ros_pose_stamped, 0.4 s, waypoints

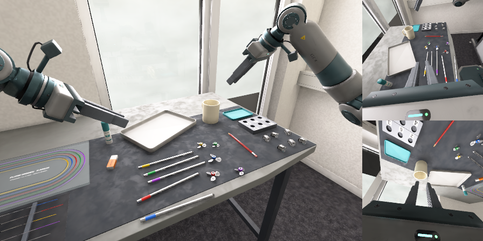R 661 -397 219, 61 14 -78, -19 98 2, 26. L 640 59 195, 6 -78 -63, -100 -5 -3, 19. Camera 197 164 409, 74 -49 -46, -57 -82 -3
right_pose: {position: {x: 0.6614, y: -0.3967, z: 0.2191}, orientation: {x: -0.086, y: 0.940, z: 0.043, w: 0.327}}
right_gripper: {position: 0.0255}
left_pose: {position: {x: 0.6401, y: 0.0593, z: 0.1950}, orientation: {x: 0.649, y: -0.626, z: 0.323, w: 0.287}}
left_gripper: {position: 0.0193}

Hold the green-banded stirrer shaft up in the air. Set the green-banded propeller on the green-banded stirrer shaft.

right_pose: {position: {x: 0.6242, y: -0.3441, z: 0.1174}, orientation: {x: -0.155, y: 0.941, z: 0.039, w: 0.298}}
left_pose: {position: {x: 0.6103, y: -0.0089, z: 0.1078}, orientation: {x: 0.625, y: -0.703, z: 0.231, w: 0.250}}
